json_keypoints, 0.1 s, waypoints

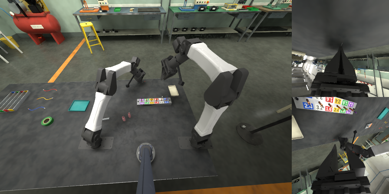R 402 -117 209, 22 55 -80, -49 78 40, 26. L 575 49 14, 32 -47 -82, 83 56 0, 0. Head 0 52. Camera -85 0 638, 62 0 -79, 0 -100 0
{"right": {"points": [375.9, -183.4, 305.6, 413.6, -134.9, 200.0, 391.2, -99.2, 218.4]}, "left": {"points": [536.3, 105.5, 112.3, 583.2, 54.8, 13.7, 566.3, 43.4, 13.6]}, "head": [-0.001, 0.908]}

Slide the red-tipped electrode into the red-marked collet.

{"right": {"points": [376.5, -182.7, 306.2, 414.3, -135.0, 200.3, 391.6, -99.3, 218.2]}, "left": {"points": [534.3, 105.3, 118.4, 580.1, 55.4, 18.8, 563.5, 44.2, 18.8]}, "head": [0.000, 0.901]}
